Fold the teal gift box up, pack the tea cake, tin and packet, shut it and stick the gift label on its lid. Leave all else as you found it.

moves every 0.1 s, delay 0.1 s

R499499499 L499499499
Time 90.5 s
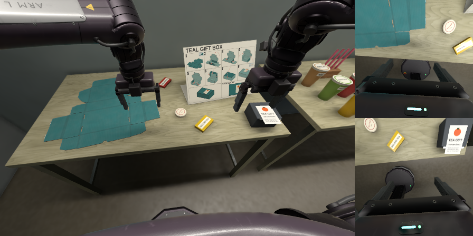C551 R561581325500600500599500511110e604502263 L467594339500600500599500511110e418511284

R499498499 L499498499
R499495499e498495502 L499496498e501497501
R499491498e499491502 L499491498e501492501
R499487498e499487503 L499487499e501488502
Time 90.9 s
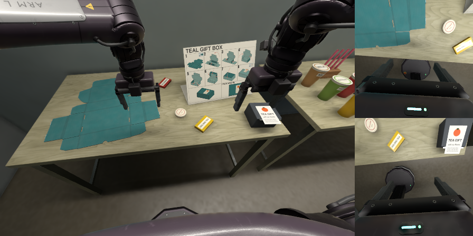C551 R561581325500600500599500511110e604502263 L467594339500600500599500511110e418512284

R499483498e499483503 L499483499e502485502
R499479499e498480503 L500480499e502481501
R499476499e497478502 L500476499e502479501
R500474499e497477501 L499474498e502479500
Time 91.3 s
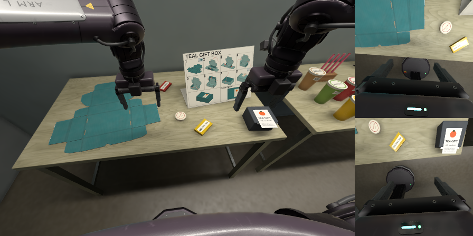C551 R561580325500600500599500511110e604503263 L467594339500600500599500511110e418512284

R500476498e497478501 L499476498e502480500
R499478498e497479502 L499479499e502481501
R499481499e498480503 L499481499e501482502
R499481499e499480504 L499481499e501482502
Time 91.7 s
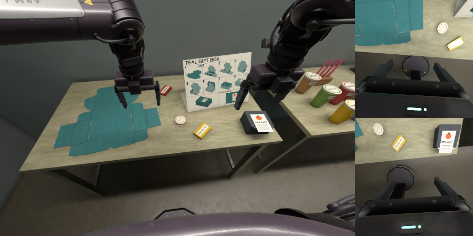C551 R561579325500600500599500511110e604502262 L467592339500600500599500511110e418512283

R499480499e499479503 L499480499e501480501
R499478498e498478502 L499479498e501480501
R499477498e498479502 L499478498e502480501
R499479498e498480503 L499479498e502481501
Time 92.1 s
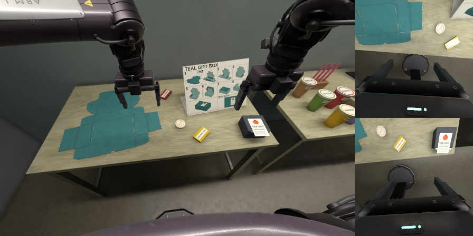C551 R561579325500600500599500511110e604502262 L467592339500600500599500511110e418512283

R499480499e498480503 L499480499e502482502
R499481499e498480503 L499481499e501482502
R499479499e498479503 L499480499e502481501
R499479498e498479503 L499479498e502481501
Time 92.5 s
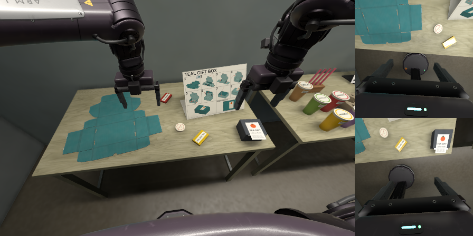C551 R561579325500600500599500511110e604502262 L467592339500600500599500511110e418512283

R499480498e498480503 L499480498e501481502
R499479498e498479503 L499480498e502481502
R499478499e498478503 L499478499e502480501
R499478499e498478503 L499478499e502480501
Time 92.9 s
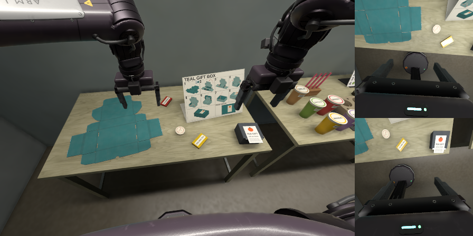C551 R561579325500600500599500511110e604502262 L467592339500600500599500511110e418512283

R499479498e498479503 L499479499e502480501
R499479498e498479503 L499479498e502481501
R499479499e498479503 L499480498e501481502
R499479499e498479503 L499480498e501481502
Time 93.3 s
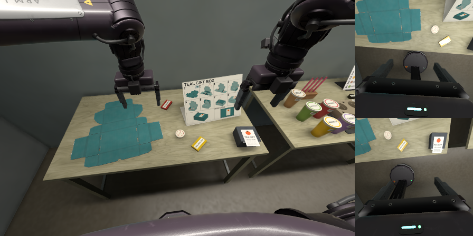C551 R561579325500600500599500511110e604502262 L467592339500600500599500511110e418512283

R499479498e498479503 L499480499e502481502
R499479498e498479503 L499479499e502480501
R499479498e498479503 L499479498e502480501
R499479498e498479503 L499479498e502481501
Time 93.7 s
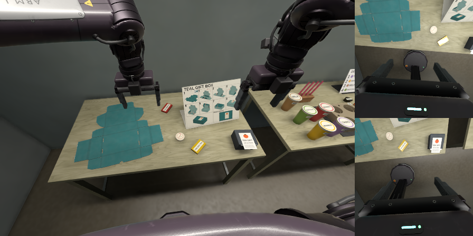C551 R561579325500600500599500511110e604502262 L467592339500600500599500511110e418512283

R499481498e498480503 L499481498e501482502
R499485499e499481504 L499485498e501483503
R499489499e499485505 L499489499e501487503
R499493499e499492504 L499494499e502493502
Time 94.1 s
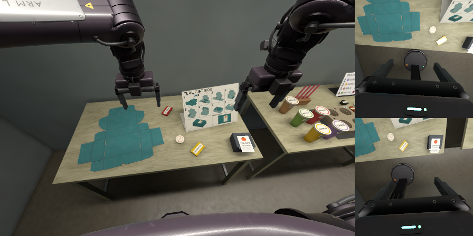C551 R561581325500600500599500511110e604502263 L467594339500600500599500511110e418512284

Le502499501
hold
R499498498 L499498498
hold
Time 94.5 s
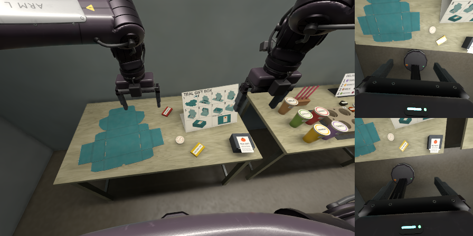C551 R561581325500600500599500511110e604502263 L467594339500600500599500511110e418511283

hold
B501501500
B505505502
B512512504
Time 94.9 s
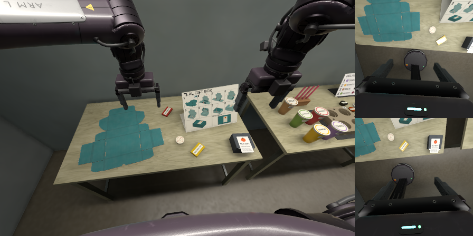C551 R561581325500600500599500511110e604502263 L467594339500600500599500511110e418511284

B519520507
B526527509
B532533511
B537539513
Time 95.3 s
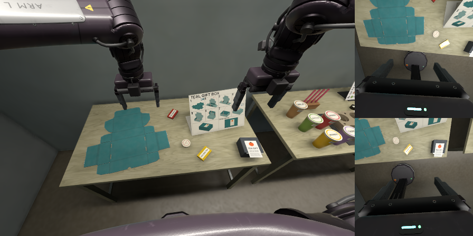C551 R560581326500600500599500511110e604501263 L466594340500600500599500511110e418512283

B540543515
B543545516
B544546516
B544547516
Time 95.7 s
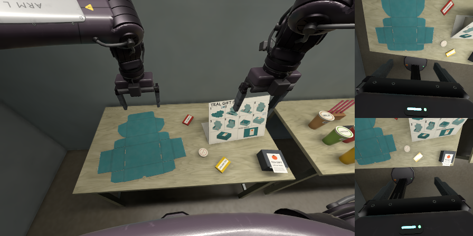C551 R561581325500600500599500511110e607502260 L467594339500600500599500512110e421511282

B543546515
B541544514
B538540514
B534535513
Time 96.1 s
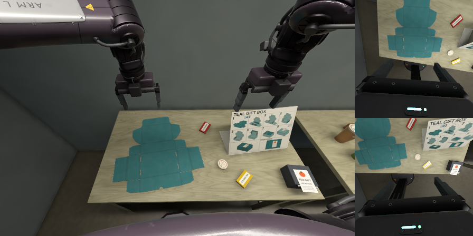C551 R561581324500600500599500511110e608502260 L468594339500600500599500511110e421511281

B528529510
B522523507
B515516505
B508508503
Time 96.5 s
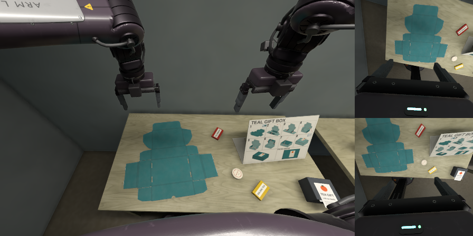C551 R561581324500600500599500511110e607502260 L468594338500600500599500511110e420511281

hold
hold
hold
hold
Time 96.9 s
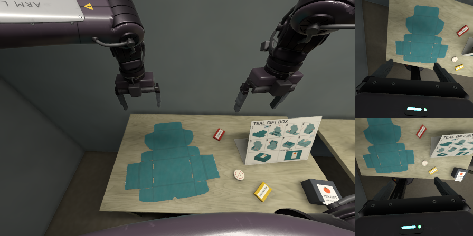C551 R561581324500600500599500511110e605502262 L467594339500600500599500511110e417511283

hold
hold
hold
hold
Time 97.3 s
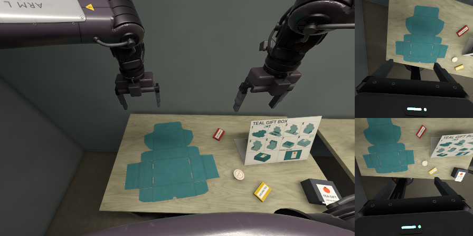C551 R561581325500600500599500511110e604502263 L467594339500600500599500511110e418511283

hold
hold
R497524500502502506460 L494521488500500500460
R493548500505503512460 L488544479500500500460
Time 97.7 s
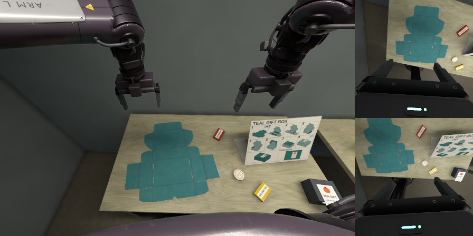C551 R561582325499600501599501511110e604502263 L467595339500600500599500511110e418511284

R491554489506504514460 L487552475500500500460e478523503
R489549476505504513460 L488549475e482520502
R489540472505503511460 L490542477500501499460e486519502
R491533474504502509460 L491535479499501499460
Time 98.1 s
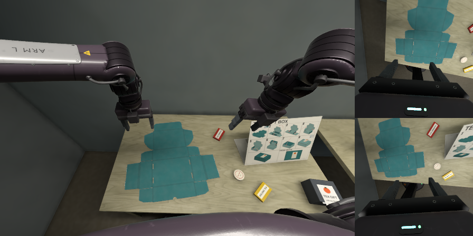C551 R557605319479597508598520506071e620522259 L462617328500600500599500511078e408520284

R492531478503502507460 L491532482500500500460e489522504
R492530483503502506460 L491530485500500500460e489525504
R492529487502501506460e502582486 L492528487500500500460e491522503
R493529487502501505460e495563481 L493527487500500500472e494517502
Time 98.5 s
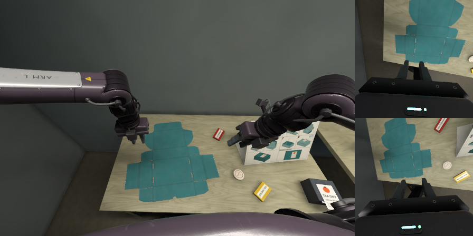C551 R553619312468594514595531505036e629554253 L459632322500600499599500510021e403529286

R496534486502501504472e494543473 L492530484e492521501
R494543487503501506500e495527469 L490538479e487532501
R493550490503502506500e495519469 L489544477500501499500e484542498
R494553494502501504500 L488546476e484546493
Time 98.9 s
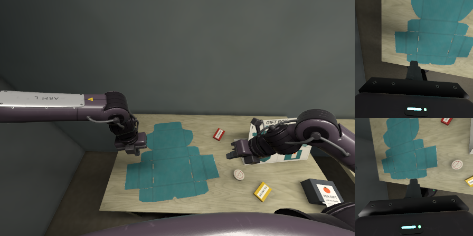C551 R551636307461590518592539505000e626577241 L455647314500600499599500510000e398540285

R494553496501500503500e496508494 L488545478e489539493
R495551497e492518493 L489544479500500500500e492534492
R496550497500500499500 L490543479e494533491
R495548496500499498500 L490541479500500500500e495528491
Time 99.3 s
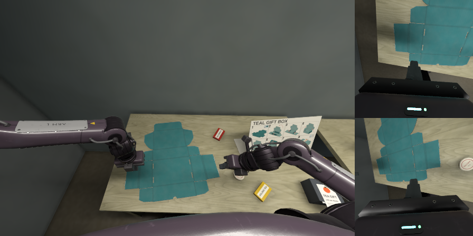C551 R549660305458589519591542504000e624584234 L451667305500600498600500509000e393557282

R496547495499498496500 L490539479e497521493
R497546495498498495500 L490538480500501499500e497524490
R497543497498497493500 L491537482e496527487
R498542496497496491500 L491535483500500500500
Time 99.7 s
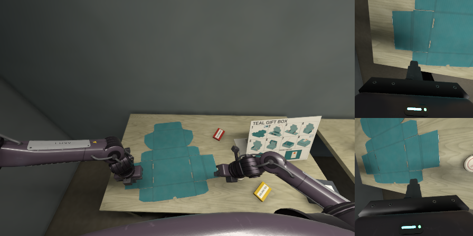C551 R548681304463592515593536506000e617595235 L447685296501600498600500509000e390569278

R499540496496496490500 L492534484
R500538496496496489500 L493533485500501500500
R500535496495496488500 L495531488
R501533496495496488500 L496529491
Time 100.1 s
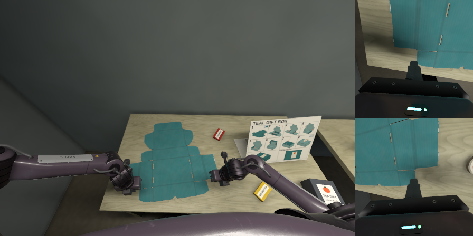C551 R547699302477597507597522511000e609606239 L443700290500600497600500508000e391578274

R502531497495495487500 L497528493e510514502
R503529497494495486500 L499526497499500499500e511515502
R503524498495496489500 L500522499e509517498
R502517499498498494500 L500517499500500500500e506515496
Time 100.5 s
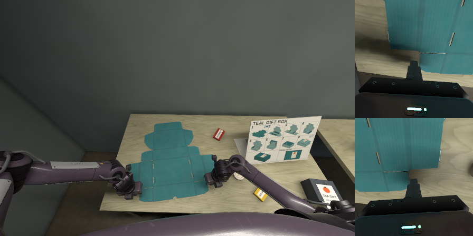C551 R548713301497600497598504517000e599614247 L443713288501600496600499508000e395585274

R501510499 L501511499e504510497
hold
L500500499
hold
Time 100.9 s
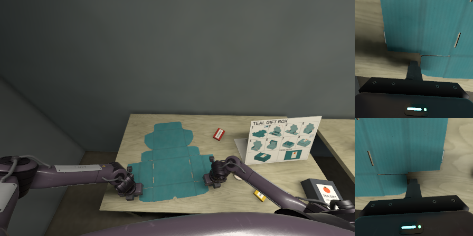C551 R549717301500600497598501518000e596616250 L443717288501600497600499508000e396589273

hold
R500501499
R500502499
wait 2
R496501497 L503500499500501500500
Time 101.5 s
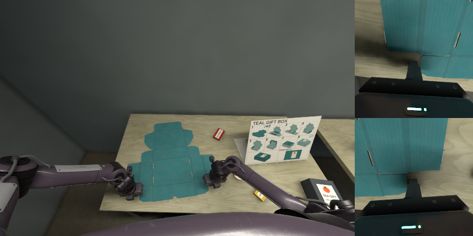C551 R549717302500600497598501518000e596616250 L443717288501600497600499508000e396589273

R492500495 L507500499
R489500495 L509500499
R492500497501500501500 L511499500501501499500
R495498498507499503500 L505498500508502499500
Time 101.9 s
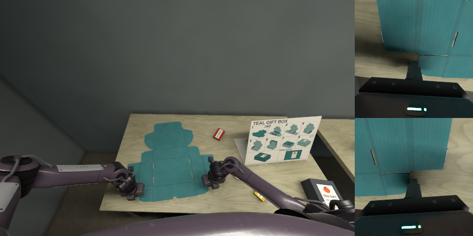C551 R546717300500600497598500518000e595616249 L444717288501600497600500507000e397590273

R495497498514497505500 L504496500515503499500
R495495498519497506500 L505494499520502498500e484501480
R494493498522499508500 L507494499523501497500e483505472
R492492498523501509500 L507492500524499497500e487509471
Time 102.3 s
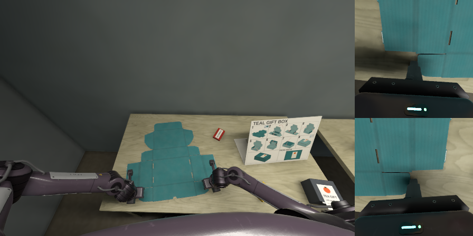C551 R546716300496599515598501520000e603611244 L445716288500599516600499504000e392590268

R491490498522502509500 L507490501523498498500e495511480
R490485498515506507500 L508485501516494497500
R489481497506510506500 L511480500507490495500
R486480498500507508500 L514480501501492492500
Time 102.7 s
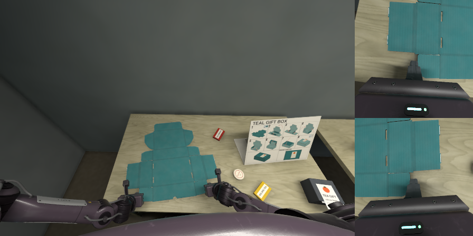C551 R545712301489590543599505515000e609605239 L446712289500590544600496509000e389593260

R484481498496502511500 L516482501499497488500
R480485497493498515500 L520484502497502484500
R477489496491496517500 L523488502495504482500
R477492497490496511500 L524493503493504487500e498492506
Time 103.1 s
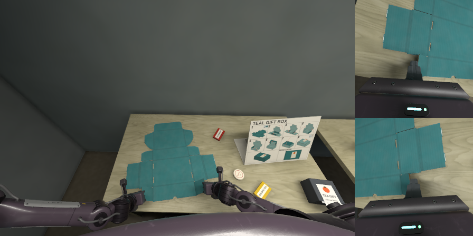C551 R539705300478589539597520509000e612602238 L452704289512589543597480515000e384590256

R476496497491496503500 L524497503492505494500e506498515
R473500496493496496500 L527500504493504502500e516507521
R470504495496498490500 L530504503493502509500e526516526
R470509496499499487500e469527511 L530510502495501513500e536523526
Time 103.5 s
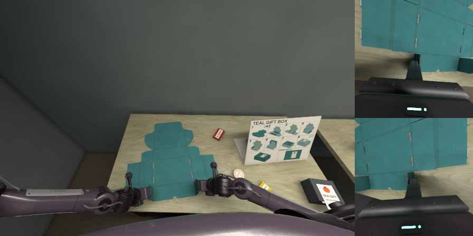C551 R528703298470592525595528511000e609606241 L463703290523592532595472512000e387589261

R472516496501500486500e466525513 L528516502498500514500e542528521
R477522496501500488500e468521513 L523522502499500512500e541528514
R483526496501500492500e472516513 L518526501499500508500e537524508
R490519498501500496500 L510519500499500504500
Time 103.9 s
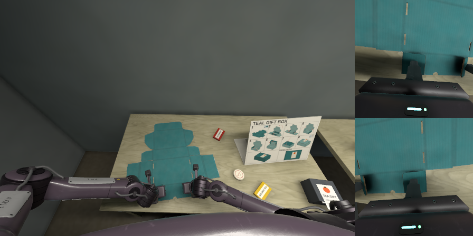C551 R516710297488596525599509512000e594617246 L475710292506596527599491512000e403600270

L504506499500500501500
R497491499 L502491500
R496477499 L504477500
R497467499 L503467501500500500500
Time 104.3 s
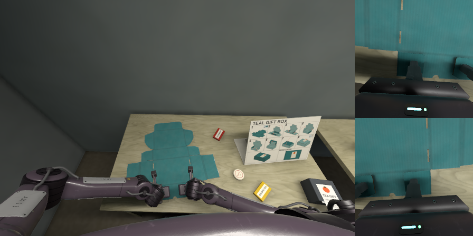C551 R513713297492596525599505512000e591619249 L477713292502596526599495512000e408604271

R498466499500500500500 L502466500e490493500
R499475515 L498475515e495491505
R499487537 L491487535e499491508
R505497547499500500500 L483497544499500500500e498490509
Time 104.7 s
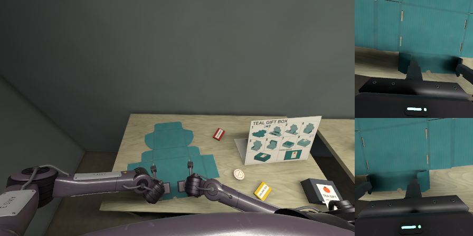C551 R512700299492596525599505512000e592618246 L478699295502596527599495512000e404600271

R513501546498500499500 L475502542498500500500e496489507
R521504541497499499500 L469504535497501500500e493488505
R527506535495499499500 L465505527495501500500
R530507532494499498500 L464506524494501500500
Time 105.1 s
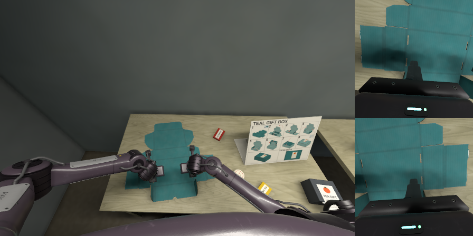C551 R517700318492597522599505513000e584622248 L468700313502597523599495512000e403595273

R529507531495499498500 L464506524494501501500
R528507532495499498500 L465507523494501501500
R528506531494499498500 L467507523494501500500
R526506529494498498500 L468507522494502500500
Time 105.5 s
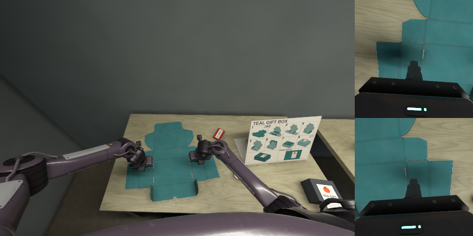C551 R530703333495599514599503514000e578623257 L452703324501599514599497510000e401592275

R524507527495498498500 L470507520494502500500e514496514
R520510525495499498500 L475510519494501501500
R515513523494499498500 L480514519495501501500
R507516518495499498500 L489517515495501501500
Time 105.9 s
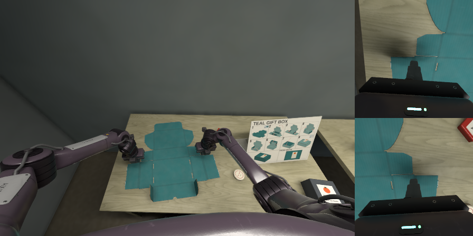C551 R541707346497600504599502516000e573619271 L439707333502600504600498508000e407591280

R502517513496499498500 L495518510495501501500
R499516507496499499500 L499515507496501500500
R500511502498500499500 L500510503
R501506498 L500505500
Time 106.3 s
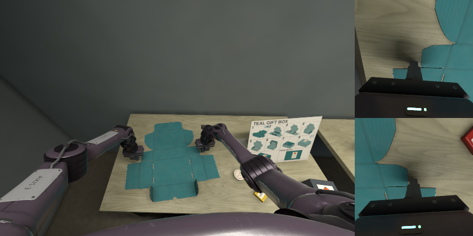C551 R542715352499600496598502518000e564613284 L436715339502600496600499507000e426596285

R501502497 L499502497
Le508500501
hold
hold
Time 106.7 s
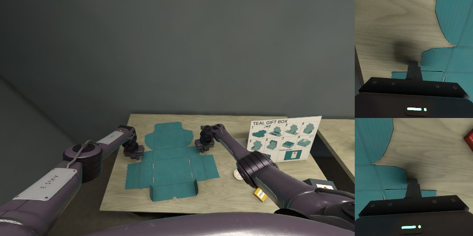C551 R542717353500600497598501517000e562612286 L436717340501600497600499507000e432598286

hold
R496500498 L503499498
R493499497 L507499499
R490499497 L510498499
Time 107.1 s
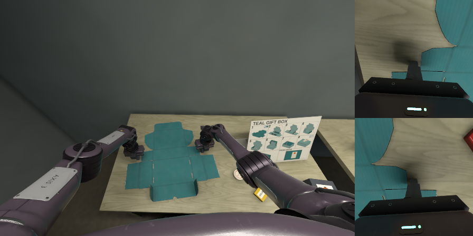C551 R542717353500600496599500517000e562612286 L436717340501600497600499507000e433597287

R493499497501500501500 L509499497501501500500
R495498498505499502500 L504499496504501500500
R496497498508498503500 L503497497508502499500e459501488
R496496498510497503500 L503495498511503499500
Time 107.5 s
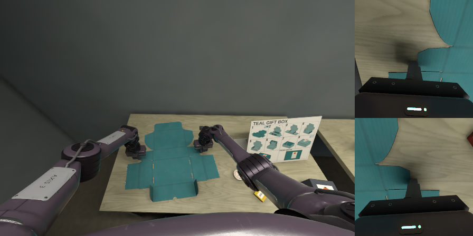C551 R540717352500600499598500517000e563614283 L438717340500600499600500506000e428597285

R495495498513498504500 L503494499514502499500
R496494498518499506500 L505494500519501498500
R495493498522500508500e533506465 L506493500523500497500
R494491498524501509500 L507491499525498497500
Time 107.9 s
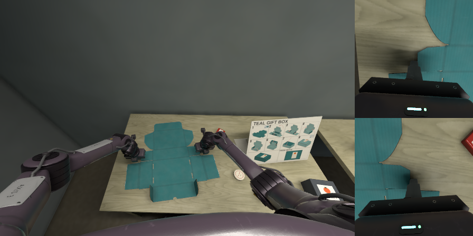C551 R540715352495598519598501520000e575619270 L439715340500598520600499503000e410597277

R492487498519505508500 L508486499521495497500
R490482497509509507500 L510481499511491496500
R487479498501509508500 L513479501503491493500
R485481499497504510500 L515481502499495489500e492493499
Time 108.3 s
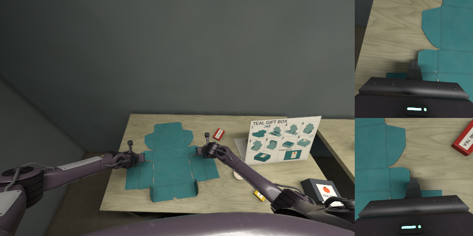C551 R538710352489589544599507512000e584620259 L440710341500589546599495511000e398597269

R482484498494499512500 L518484502497500485500
R478488497492496515500 L522487502495503482500
R476492497490496513500 L524491502493504485500
R476494497490496507500 L523494502492505492500
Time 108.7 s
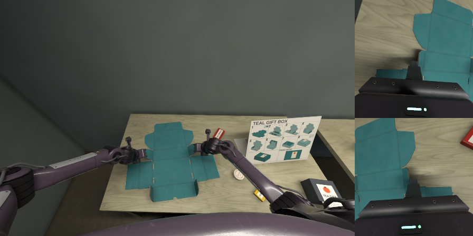C551 R531703351474589537597524509000e583621258 L448703342517589542596475514000e395594268

R474498496493496498500 L527498502493504500500
R472502495495497491500 L530502502493502508500
R470507495498499487500 L531507502495501512500e540505528
R471514496500500486500 L529514503497501514500
